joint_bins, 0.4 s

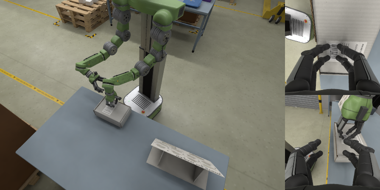R joints 3 1 53 39 107 -130 34, 507 -8 963, -17 85 -50, 96 26 12, 58, tips 19 -37 146, 18 37 146, -18 37 147, -18 -37 146. L joints -8 2 55 47 48 -131 -109, 548 124 904, -1 -1 -100, 96 27 -1, 17, tips 18 19 149, 18 -14 147, -18 -14 147, -18 17 148. Torso joints 763. Base. Camera 918 740 1959, -46 -38 -80, -66 75 2

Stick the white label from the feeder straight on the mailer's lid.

128 128 128 128 128 128 128 121 128 128 128 128 128 128 128 128 128 128 128 128 156 100 166 138 152 104 144 67 128 133 126 128 118 128 128 117 127 128 135 127 128 128 128 128
